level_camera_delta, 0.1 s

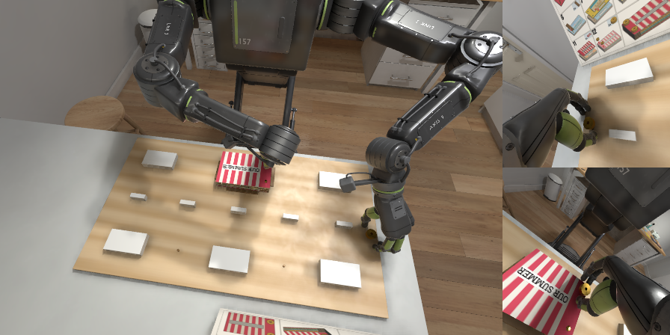R 54 578 403, -1 100 0, 9 0 100, 29, tips 15 24 124, 24 69 125, 6 68 125, -10 41 66, -22 39 60. L 310 608 197, -1 100 0, -38 0 92, 40, tips 15 -19 124, 24 -74 125, 6 -74 125, -10 -40 66, -22 -39 60. Base. Camera 636, 1 84 54, 100 -2 0

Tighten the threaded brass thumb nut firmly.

R500500502500535501484t500508500i500492500m501495500r500500500l500500500 L501500500i500500500m500500500r500500500l500500500 B500500500
